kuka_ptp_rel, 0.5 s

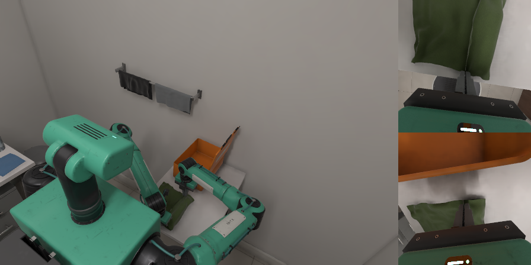R joints 74 17 -93 90 74 -82 73, 566 -6 33, 0 0 -100, 3 -100 0, 2. L joints 81 13 -114 124 -124 81 -60, 362 -1 28, 20 1 -98, 2 -100 -1, 2. Torso joints 652. Base. Camera -135 -372 1063, 72 34 -61, 49 -86 10

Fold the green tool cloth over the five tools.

R: PTP_REL {A1 -0.39, A2 -0.06, A3 0.11, A4 -0.22, A5 -0.22, A6 0.49, A7 0.34}
R: GRIP(3.4)
L: PTP_REL {A1 -0.18, A2 0.73, A3 -0.31, A4 0.09, A5 -0.38, A6 -0.97, A7 -0.85}
L: GRIP(3.2)
